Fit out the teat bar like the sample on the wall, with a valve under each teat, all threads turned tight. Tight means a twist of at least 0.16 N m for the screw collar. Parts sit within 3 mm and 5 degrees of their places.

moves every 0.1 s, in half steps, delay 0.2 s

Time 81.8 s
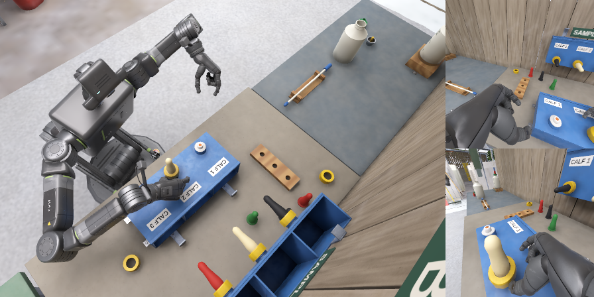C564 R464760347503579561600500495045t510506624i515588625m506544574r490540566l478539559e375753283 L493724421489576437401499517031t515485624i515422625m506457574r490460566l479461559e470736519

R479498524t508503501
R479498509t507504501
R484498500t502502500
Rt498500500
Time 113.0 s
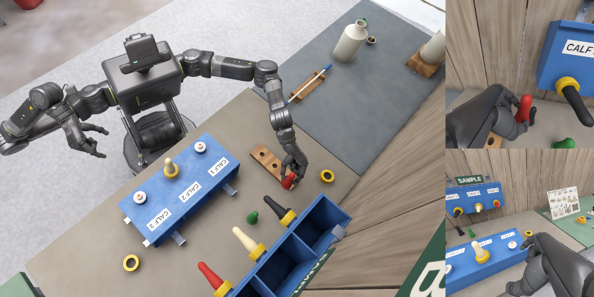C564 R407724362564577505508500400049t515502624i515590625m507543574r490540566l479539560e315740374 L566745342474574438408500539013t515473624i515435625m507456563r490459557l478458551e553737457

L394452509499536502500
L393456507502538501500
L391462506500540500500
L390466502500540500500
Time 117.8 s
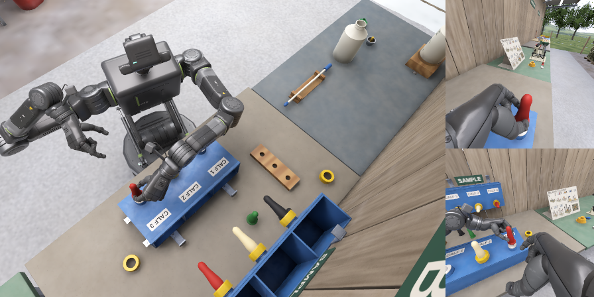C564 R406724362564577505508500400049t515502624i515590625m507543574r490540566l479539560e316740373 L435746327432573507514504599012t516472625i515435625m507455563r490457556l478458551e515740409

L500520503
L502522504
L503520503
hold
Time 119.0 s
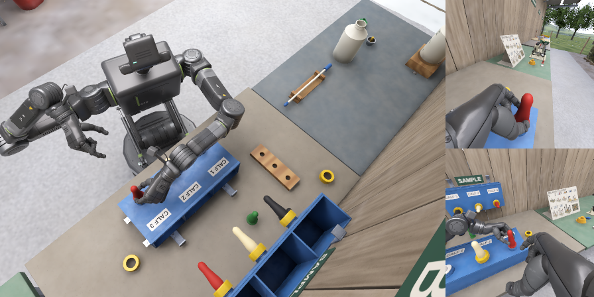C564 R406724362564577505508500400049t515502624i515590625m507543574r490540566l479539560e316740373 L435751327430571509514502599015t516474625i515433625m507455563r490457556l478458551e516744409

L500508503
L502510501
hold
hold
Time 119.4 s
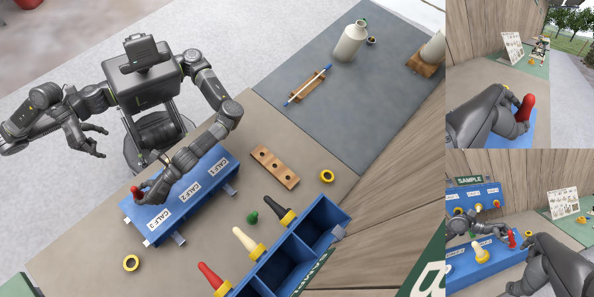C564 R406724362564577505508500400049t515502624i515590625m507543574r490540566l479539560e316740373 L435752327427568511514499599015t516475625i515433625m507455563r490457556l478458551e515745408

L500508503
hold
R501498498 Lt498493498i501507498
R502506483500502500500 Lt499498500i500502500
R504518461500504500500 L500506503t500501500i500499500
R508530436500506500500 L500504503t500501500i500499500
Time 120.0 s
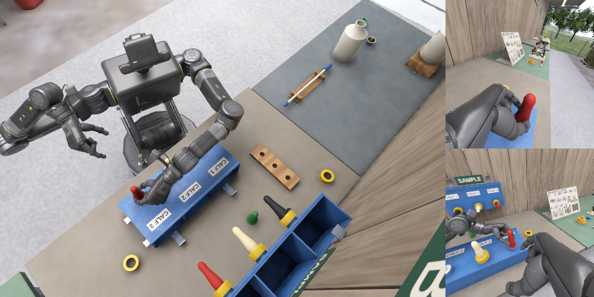C564 R407724362564577505508500400049t515502624i515590625m507543574r490540566l479539560e316740373 L435752327427568511514499599016t517475625i516433625m507455563r490457556l478458551e515745408

R511540417499510502500 L502500504t500502500i500498500
R511544406499512502500 L510492504t499502500i500498500
R512546401499514502500 L524484505500498500500t499505500i500494500m500500502r500501501l500501501
R513548400499516502500 L552474511500492500500t498508500i499491500m500501506r500501502l500500503
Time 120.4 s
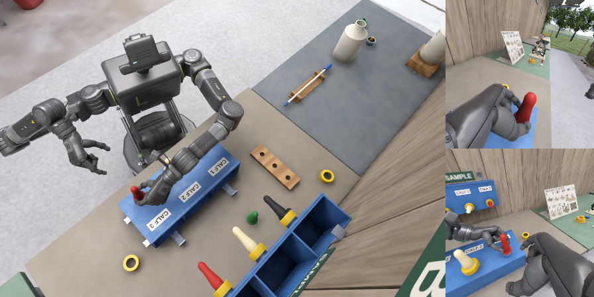C564 R408731347564577502503500400049t515502624i515590625m507543574r490540566l479539560e315743374 L435753327428568512514498599019t518477625i516431625m507455563r490457556l478458551e515745408

R513550403499518502500 L576468516498488499500m500502507r500502506l501502505
R513550403499520502500 L599468520498484499500t499504500m500501507r500501504l500501503
R512550401500520503500e522508474 L609474524498480499500i500499500m500500505r500503504l501503504e566484552
R512552401500520503500 L615482526500476500500t499500500m500499504r500502503
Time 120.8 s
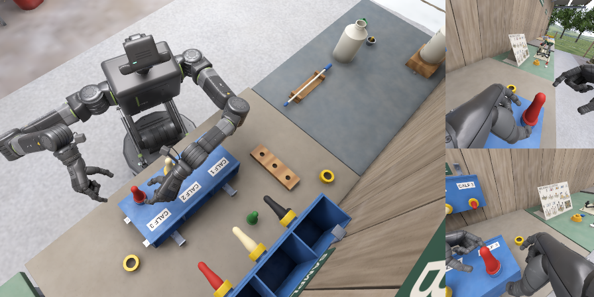C564 R410741327563578496493500400049t515502624i515590625m507543574r490540566l479539560e316746372 L446748329427568507508499600030t516485625i515422625m507457569r490459560l478460555e521744412

R510552403499520502500 L617486527501476498500r500501503l501501503
R512556404499520502500 L617494527501474498500
R512558404499518502500 L617498527500472497500r500499502
R513560406499516502500 L618504529500470497500l500499501
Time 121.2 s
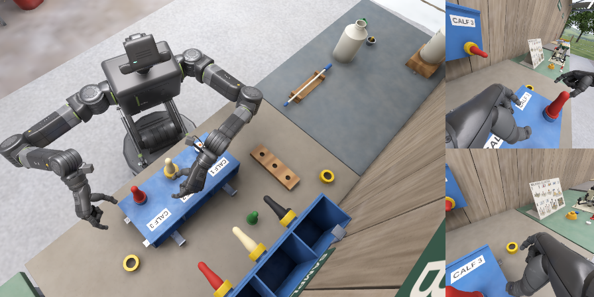C564 R413752307560579488480501402049t515502624i515590625m507543574r490540566l479539560e322748367 L469745333428569495492498600031t515485625i515422625m507456574r490461564l479462558e535741424

R512560407499516502500 L617506527501470496500
R511560417499514502500e542516470 L614510528501468496500r500500501
R509560428499512502500 L614512528500466497500
R507550453499508502500 L615516526500466497500
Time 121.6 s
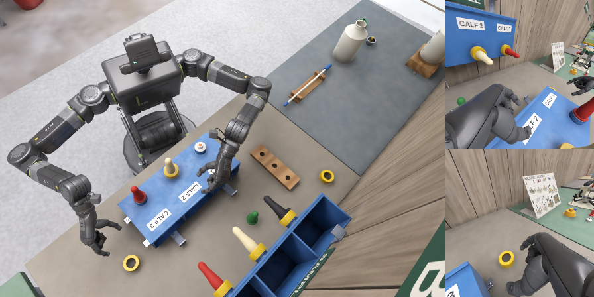C564 R415765287558580482470500405049t515502624i515590625m507543574r490540566l479539560e329752360 L493746338432570481471499596031t515485625i515422625m507456574r490460565l479461559e545742438

R504536474500506500500 L617518525503466497500e525502559
R502518491 L615522523503466497500e521500555
L615522523501466498500
L612526521501468498500
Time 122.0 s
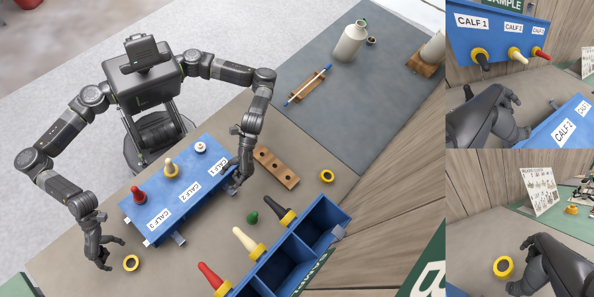C564 R416774278556580480466500406049t515502624i515590625m507543574r490540566l479539560e334755357 L513750342438572467452499588031t515485625i515422625m507456574r490460566l479461560e552743451

L613528516503468497500
L613532513503468497500
L608534510503470497500
L611538507500472497500
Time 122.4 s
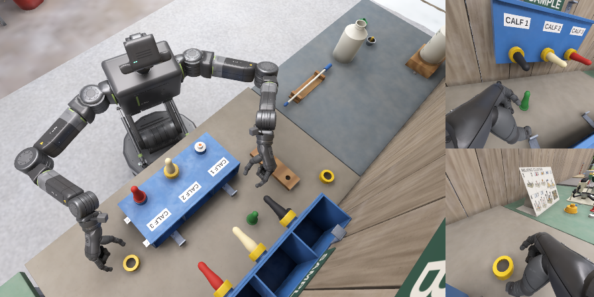C564 R416775278556580479465500406049t515502624i515590625m507543574r490540566l479539560e334755357 L536755345448573455433499575031t515485625i515422625m507456574r490460566l479461560e555744461

L608538498500472497500
L607544490501474498500
L598544479503476497500
L584548464501480498500
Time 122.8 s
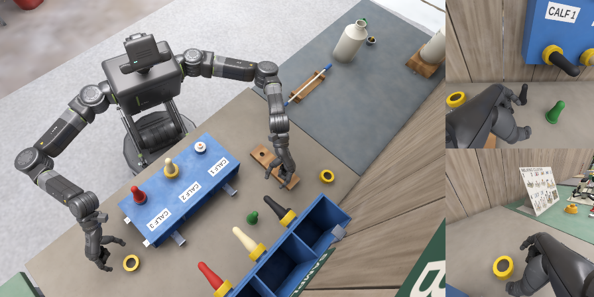C564 R416775278556580479465500406049t515502624i515590625m507543574r490540566l479539560e334755357 L562764345461574446418499558031t515485625i515422625m507456574r490460566l479461560e556747464

L565546450501482498500
L538536451501488498500
L516522461500492497500
L503506479
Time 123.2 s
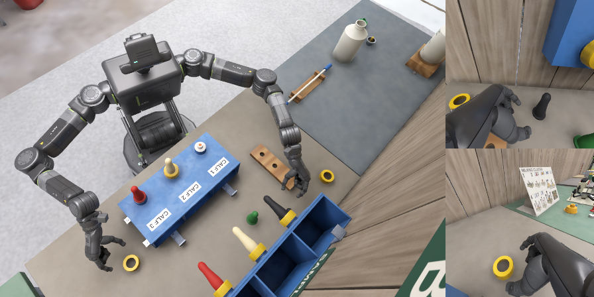C564 R416775278556580479465500406049t515502624i515590625m507543574r490540566l479539560e334755357 L578774338468575442412498547031t515485625i515422625m507456574r490460566l479461560e554750455

hold
hold
hold
hold
hold
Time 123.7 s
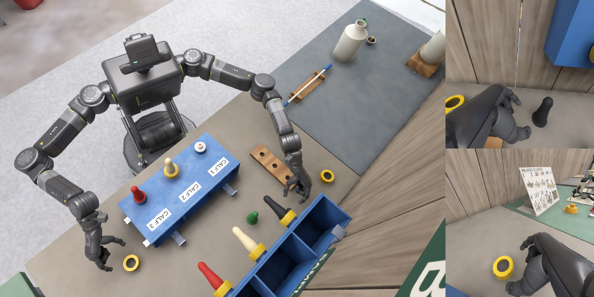C564 R416775278556580479465500406049t515502624i515590625m507543574r490540566l479539560e334755357 L580776334471575441410500545031t515485625i515422625m507456574r490460566l479461560e551751449

hold
L497498500
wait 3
R515510495
R530526489
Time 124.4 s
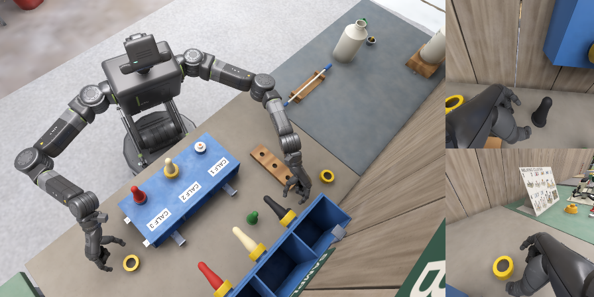C564 R416775278556580479465500406049t515502624i515590625m507543574r490540566l479539560e334755357 L579776333471575441410500545031t515485625i515422625m507456574r490460566l479461560e551751449

R542538486
R539540486
R530536489498500499500
R521528494
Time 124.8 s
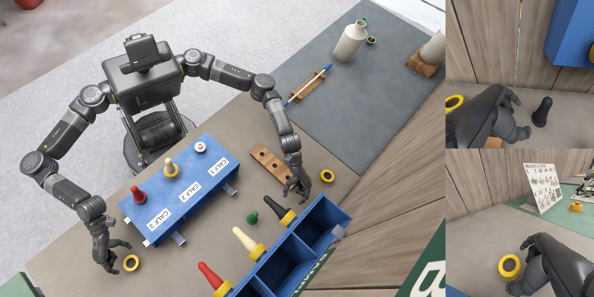C564 R422781276556580479465500406049t515502624i515590625m507543574r490540566l479539560e339757355 L580776333471576441410500545031t515485625i515422625m507456574r490460566l479461560e551751449

R513518498
R506512500
hold
R499500502
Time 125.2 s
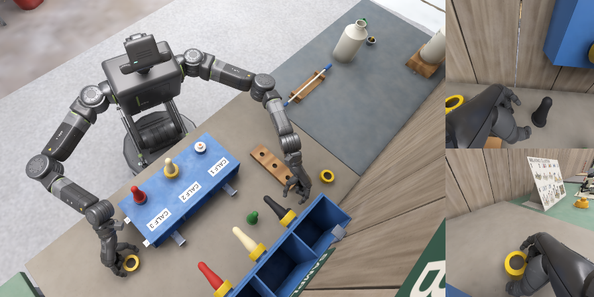C564 R426787274557580479465500406049t515502624i515590625m507543574r490540566l479539560e343760353 L579776333471575441410500545031t515485625i515422625m507456574r490460566l479461560e551751449

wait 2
R499500502t500506500i500494500
R499502502
Ri500494500
Rt500505500i500494500 L499496502
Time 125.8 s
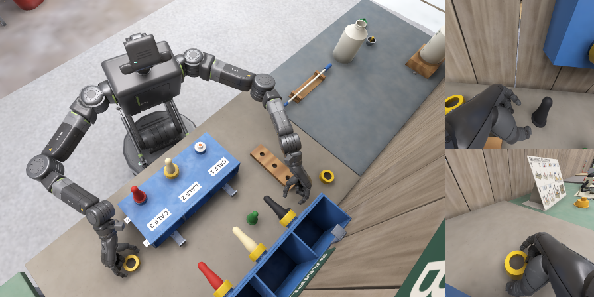C564 R426787274557580479465500406048t515503624i515589625m507543574r490540566l479539560e343760353 L579776333471575441410500545031t515485625i515422625m507456574r490460566l479461560e551751449

Rt500505500i500494500
Ri500494500
Rt501500500i500499500
Rt501506500i501494500m500500499r500500499l500500499
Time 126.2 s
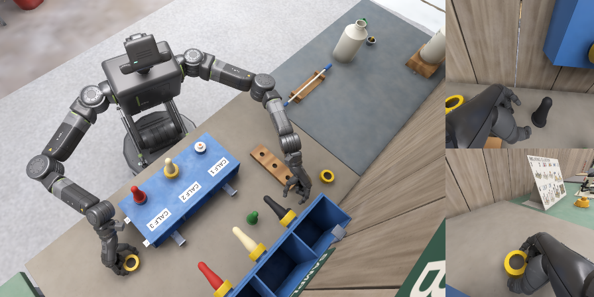C564 R426788274557580479465500406037t515510624i515581625m507543574r490540566l479539560e343761353 L579776333471575441410500545031t515485625i515422625m507456574r490460566l479461560e551751449

Rt501513499i501488499m500500497r500500497l500500497
Rt501518498i502483498l501500497
Rm500500497r500500497
Rt501519498i502482497m500500497r500500497l501501498
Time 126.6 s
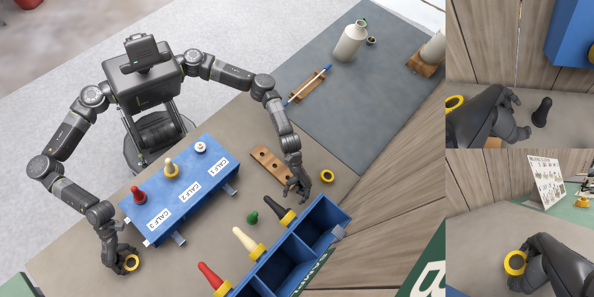C564 R426788274557580479465500406035t515511624i515579625m507543573r490540565l479539559e343761353 L579776333471575441410500545031t515485625i515422625m507456574r490460566l479461560e551751449

Rm500500497l500500498
R499492504i501482497m500500497r500500497l500500498
R499472504500496500500m500500497r500500497l500500498
R499444507500490500500e497476497
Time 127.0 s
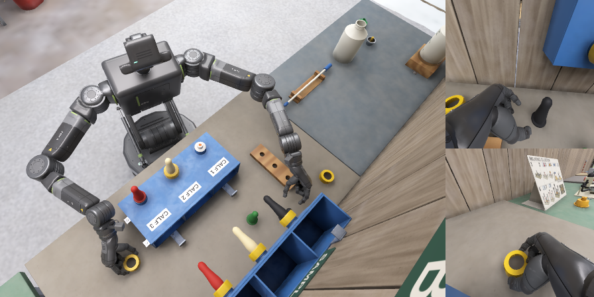C564 R426788274557580479465500406034t515512624i516579625m507543569r491540561l479540555e343761353 L579776333471575441410500545031t515485625i515422625m507456574r490460566l479461560e551751449

R497412516500482500500m500500497r499501497l500501498e492464501 Le498494496
R496394529500474500500e486462504
R496388544500466500500e479464509
R495396557500460500500m500501498r500501499l500501499
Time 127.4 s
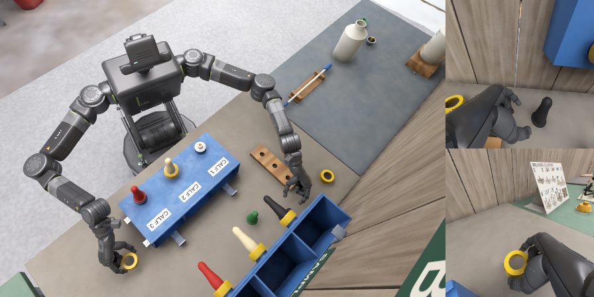C564 R426781275557580481469500405034t515512624i515579625m507543567r491540559l479540554e341757353 L579776333471575441410500545031t515485625i515422625m507456574r490460566l479461560e551750449

R496404563500458500500
R495410567500458500500
R495414573500458500500m500501499r500502499l500500499
R494420577500458500500
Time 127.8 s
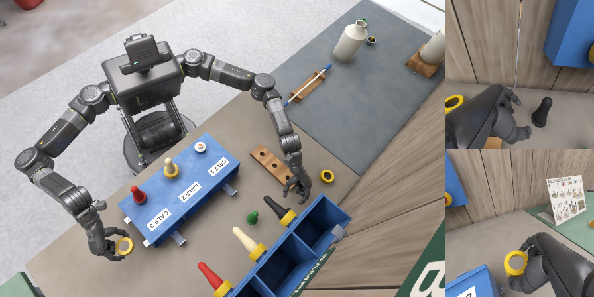C564 R425760284560580495492500400034t515512624i515579625m507544564r490541557l478541552e337750355 L579776333471575441410500545031t515485625i515422625m507456574r490460566l479461560e551750449

R494422583500458500500
R495424588500460500500
R496430590500466500500e496476505
R496438587500470500500
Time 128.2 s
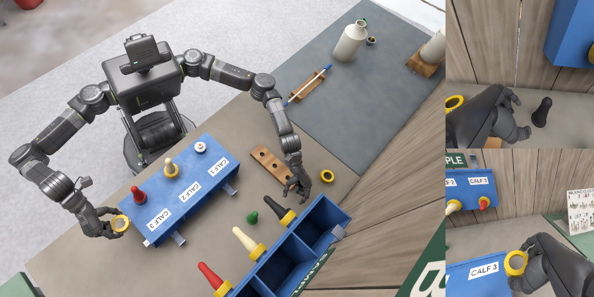C564 R424742302558580514525500403035t515512624i515579625m507545563r490543556l478541551e334746357 L579775333471575441410500545031t515485625i515422625m507456574r490460566l479461560e551750449

R496452568500480500500
R496470547503488500500
R499482526503494500500
R498490514500496500500
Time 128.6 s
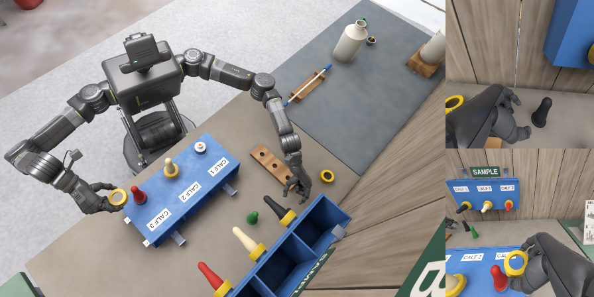C564 R423731317555580525543499410035t515512624i515579625m507545563r490543556l478541551e333742358 L579775333471575441410500545031t515485625i515422625m507456574r490460566l479461560e551750449

hold
hold
R500498503
hold
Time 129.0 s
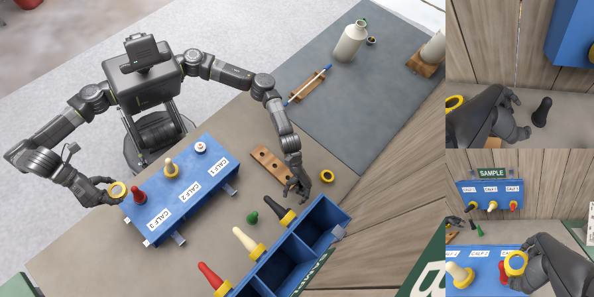C564 R422728322553580528546500411035t515512624i515579625m507545563r490543556l478541551e332742358 L579776333470575441410500545031t515485625i515422625m507456574r490460566l479461560e551750449

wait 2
R512498508
R528498514
R541502520
R543504521
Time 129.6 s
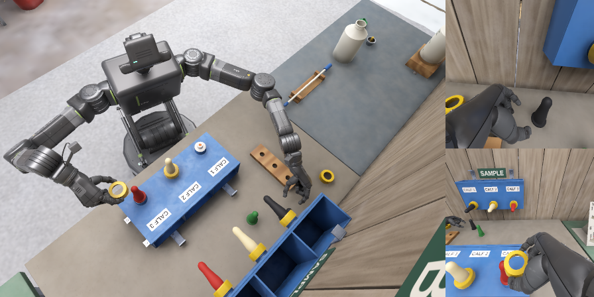C564 R424728323553580528546500411035t515512624i515579625m507545563r490543556l478541551e333742358 L579775333471575441410500545031t515485625i515422625m507456574r490460566l479461560e551750449

R535508520
R524514515
R513528509
R505542504
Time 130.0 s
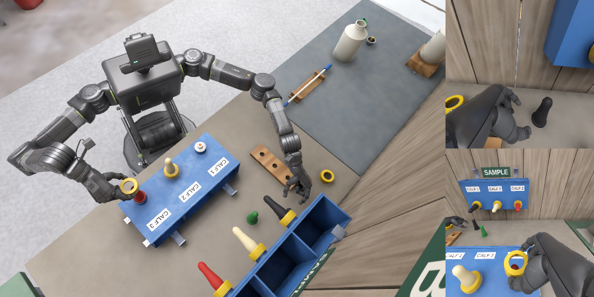C564 R431729326553580528546500411035t515512624i515579625m507545563r490543556l478541551e337741356 L580776333471575441410500545031t515485625i515422625m507456574r490460566l479461560e551750449

R499558502e475520513
R499568502
R499568502
R499560502
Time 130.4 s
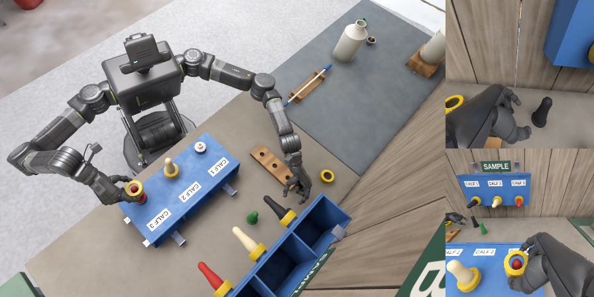C564 R433739327553580528546500411035t515512624i515579625m507545563r490543556l478541551e334745357 L579776333471575441410500545031t515485625i515422625m507456574r490460566l479461560e551750449

R499552502
R497542503
R499532502
R499524502
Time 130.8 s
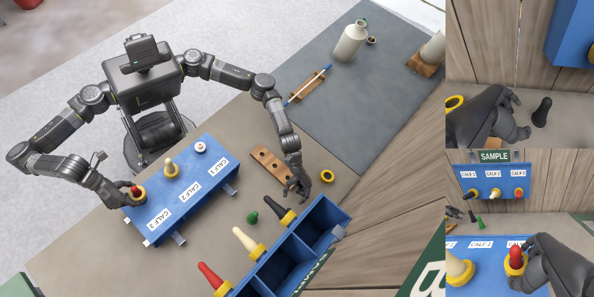C564 R433751327553580528546500411035t515512624i515579625m507545563r490543556l478541551e330749360 L579775333471575441410500545031t515485625i515422625m507456574r490460566l479461560e551750449

R500518503
R500514503500502500500
R499508504499516502500
R498502506499528502500
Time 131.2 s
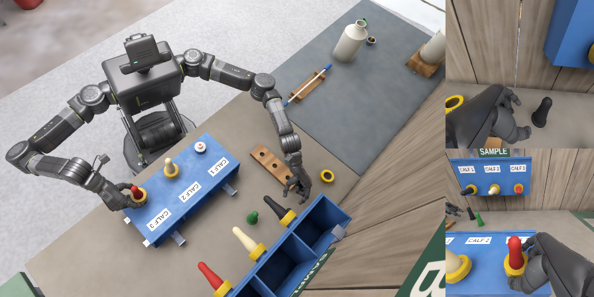C564 R433757327553580528546500411035t515512624i515579625m507545563r490543556l478541551e328751361 L579776333471575441410500545031t515485625i515422625m507456574r490460566l479461560e551750449

R499500507500536500500
R499500507500538500500
R499500507500538500500
R499500507500538500500
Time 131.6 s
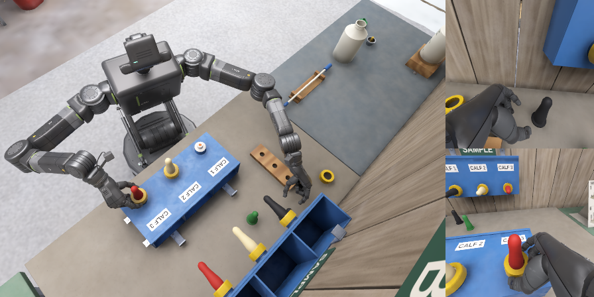C564 R433757327557580517529500404035t515512624i515579625m507545563r490543556l478541551e327750362 L579776333471575441410500545031t515485625i515422625m507456574r490460566l479461560e551750449

R500500506500538500500e517490486
R500500506500536500500
R500498506499524502500
hold
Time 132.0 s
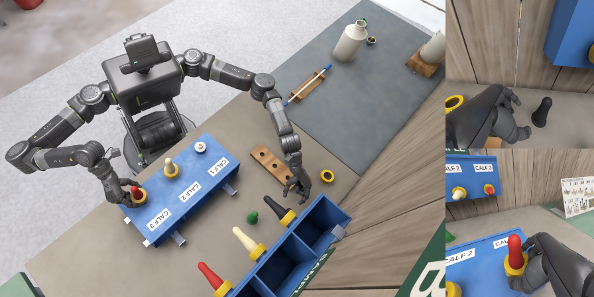C564 R432757327560580501503500400035t515512624i515579625m507545563r490543556l478541551e329749361 L579776333471575441410500545031t515485625i515422625m507456574r490460566l479461560e551750449

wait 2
Rt501509499i501491499
Rt499500500i500499500
R500496503t500499500i500501500
R500496503500498500500t500498500i500501500
R501498511501486498500t500498500i500502500
R499500520503472497500t500497500i500502500
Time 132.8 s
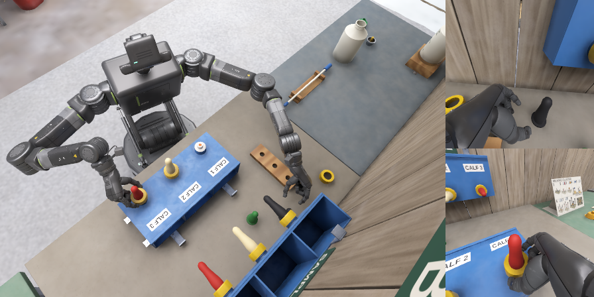C564 R432757327559580497496499400037t515511624i515581625m507545563r490543556l478541551e331748359 L579776333471575441410500545031t515485625i515422625m507456574r490460566l479461560e551750449

R483500517501464498500t500494500i500506500m500499504r500498504l500499503
R468500509500462500500t500496500i500503500m500498507
R458500506500462500500m500499508r500498507l501498506
R458498509500462500500i500496501m500500507
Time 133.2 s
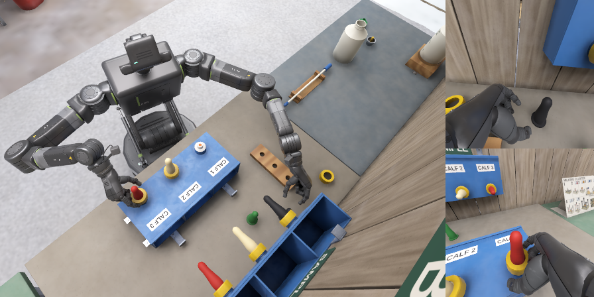C564 R432757329560580505508500400043t515509624i515589625m507545563r490543556l478541551e327749362 L579776333471575441410500545031t515485625i515422625m507456574r490460566l479461560e551750449

R460498513500462500500i500494501l501500503
R469498508500464500500i500492501m499500503r500500502l500500502
R484498467501476498500i501491501r500500502l500500502
R505498422i501491501m500500501r500500502
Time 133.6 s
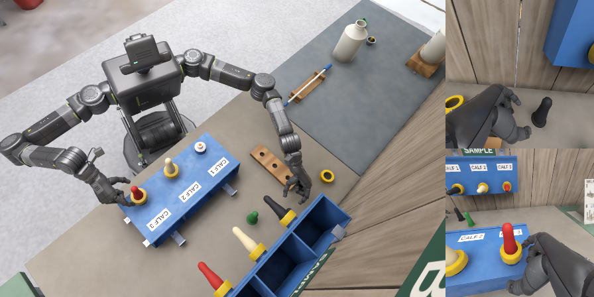C564 R423758331556580522536500407049t515505624i514595625m507544572r490541563l479539557e318749370 L579775333471575441410500545031t515485625i515422625m507456574r490460566l479461560e551750449

R539500404500498500500i501497500e567508439
R564502423i500501500e578504435
R549498471i500503500
R517496514
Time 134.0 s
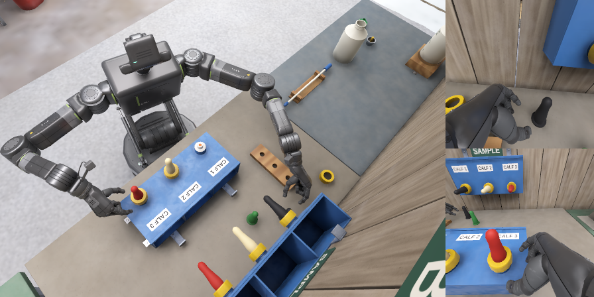C564 R424758320554579528546501411044t515505624i515585626m506544574r490541565l478539559e324751365 L579776333471576441410500544031t515485625i515422625m507456574r490460566l479461560e551750449

R501496541
R509500548t505501501
R523500541
R528500538t506502501
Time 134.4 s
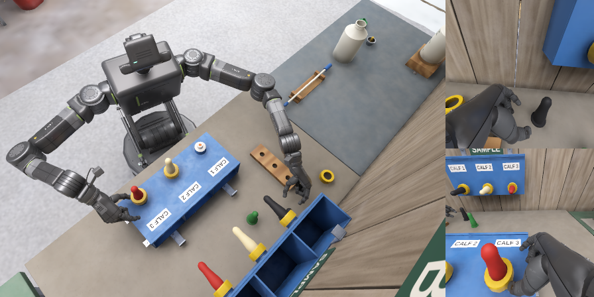C564 R429758318553580528546500411046t511505624i515588626m506544574r490541565l478539559e328751361 L579775333471575441411500545031t515485625i515422625m507456574r490460566l479461560e551750449

R514498542t505504500
R492498543t505505500
R471496530t502503500
R462498510t498500500
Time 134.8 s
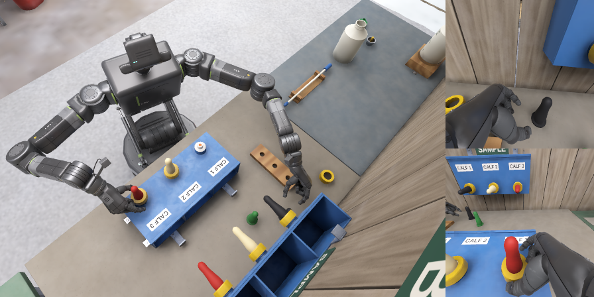C564 R433758326553580528546500411047t516504625i515588626m506544574r490541565l478539559e328751361 L580776333471575441410500545031t515485625i515422625m507456574r490460566l479461560e551750449

R458498503t497499500
R458498509i500494500
R462498522i500493500
R472498523i500492500
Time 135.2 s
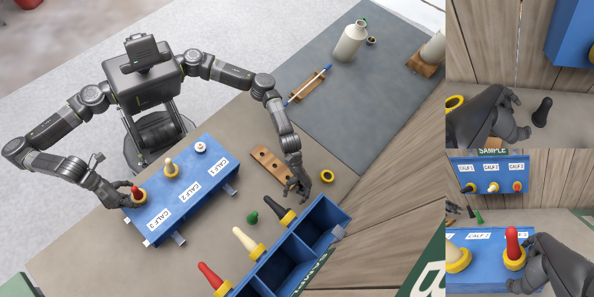C564 R427758329554580528546500411047t516506625i515593625m506544574r490541565l478539559e322750366 L580776333471575441410500545031t515485625i515422625m507456574r490460566l479461560e551750449

R487498478500498500500i501491501
R506498426
R539500404i501498500e564508439
R564500420i500503500
